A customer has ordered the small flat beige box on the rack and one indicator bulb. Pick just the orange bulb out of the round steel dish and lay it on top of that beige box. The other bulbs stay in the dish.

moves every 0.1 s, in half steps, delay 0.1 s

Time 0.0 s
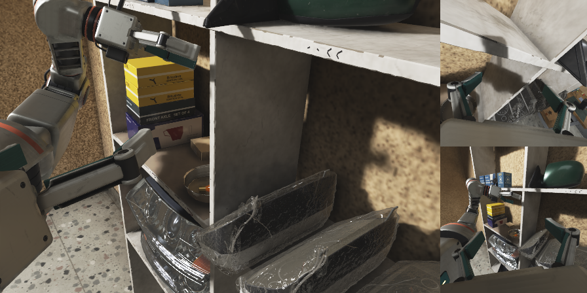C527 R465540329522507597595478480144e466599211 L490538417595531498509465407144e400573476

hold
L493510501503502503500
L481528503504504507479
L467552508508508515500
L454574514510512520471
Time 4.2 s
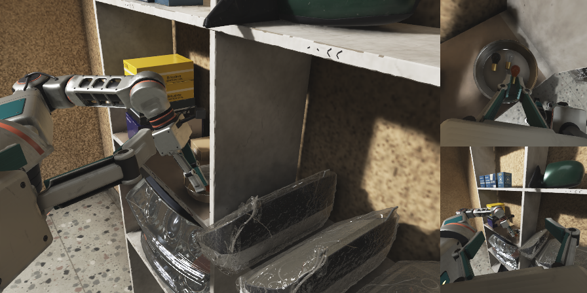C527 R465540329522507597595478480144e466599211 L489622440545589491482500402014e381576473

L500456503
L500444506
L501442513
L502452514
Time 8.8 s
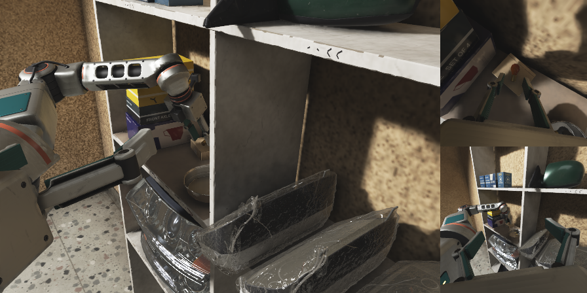C527 R465540329522507597595478480144e466599211 L488616495528588539581501441048e386569473

L443444420
L433452409
L437466414
L446476427
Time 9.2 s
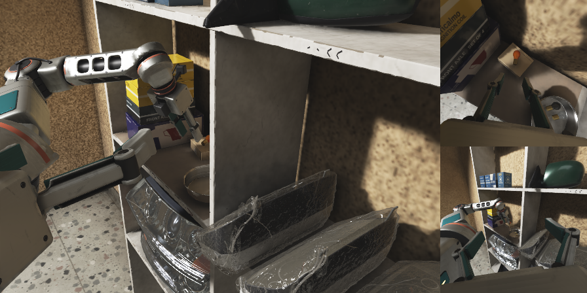C527 R465540329522507597596478480144e466599211 L478606482529587539580500441048e379567471

L465488454
hold
hold
hold
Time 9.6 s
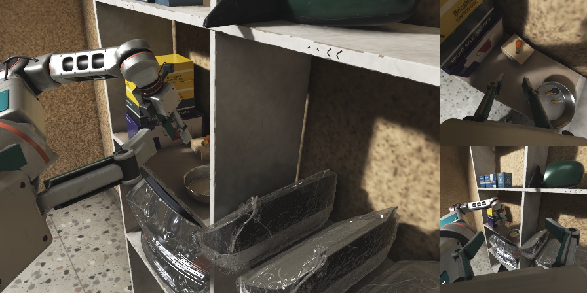C527 R465540329522507597595478480144e466599211 L472604475528587539581501441048e374565469

hold
hold
hold
hold
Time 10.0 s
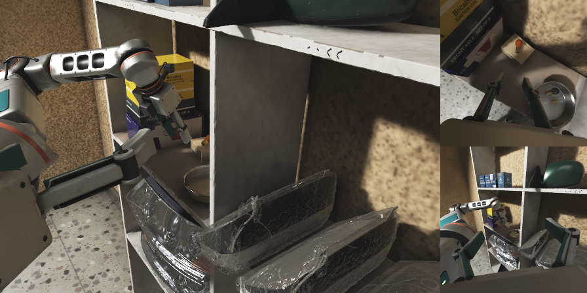C527 R465540329522507597595478480144e466599211 L472604475528588539581501441048e374565469

hold
hold
hold
hold
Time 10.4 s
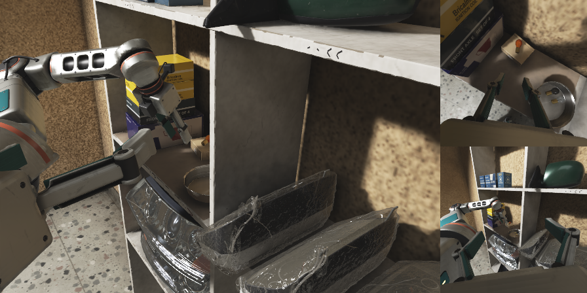C527 R465540329522507597595478480144e466599211 L473604475528588539581501441048e374565469

hold
hold
hold
hold
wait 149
done
